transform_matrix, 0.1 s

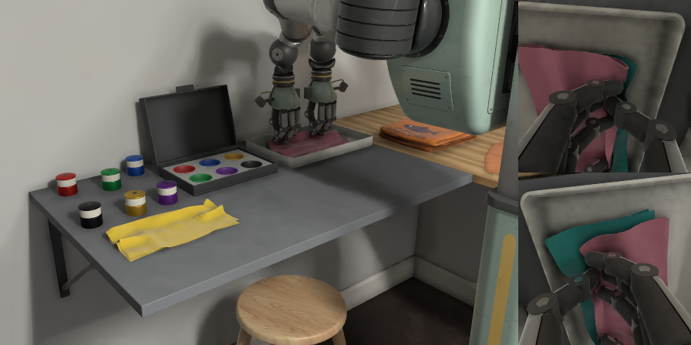R 640 -181 35, 1 0 -100, -100 0 -1, 0, tips 0 -14 144, 23 -10 141, 0 4 147, -23 -5 145. L 641 -46 36, 1 -1 -100, 100 0 1, 0, tips 0 9 144, 23 9 141, 0 -6 148, -23 7 143. Base. Camera -474 875 479, 75 -56 -35, -60 -80 -1
right matrix: -0.005 -1.000 0.014 0.640 -1.000 0.005 -0.002 -0.181 0.002 -0.014 -1.000 0.035; gripper: 0.000; thumb: 0.000 -0.014 0.144; index: 0.023 -0.010 0.141; middle: 0.000 0.004 0.147; ring: -0.023 -0.005 0.145
left matrix: 0.004 1.000 0.005 0.641 1.000 -0.004 -0.007 -0.046 -0.007 0.005 -1.000 0.036; gripper: 0.000; thumb: 0.000 0.009 0.144; index: 0.023 0.009 0.141; middle: 0.000 -0.006 0.148; ring: -0.023 0.007 0.143
base: 0.000 0.000 0.000

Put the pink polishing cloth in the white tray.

right matrix: -0.004 -0.998 0.066 0.648 -1.000 0.004 -0.002 -0.181 0.002 -0.066 -0.998 0.034; thumb: 0.000 0.009 0.132; index: 0.023 -0.012 0.140; middle: 0.000 -0.013 0.140; ring: -0.023 -0.012 0.140
left matrix: 0.005 0.998 0.057 0.646 1.000 -0.005 0.000 -0.045 0.000 0.057 -0.998 0.035; thumb: 0.000 -0.012 0.132; index: 0.023 0.009 0.140; middle: 0.000 0.013 0.140; ring: -0.023 0.012 0.140
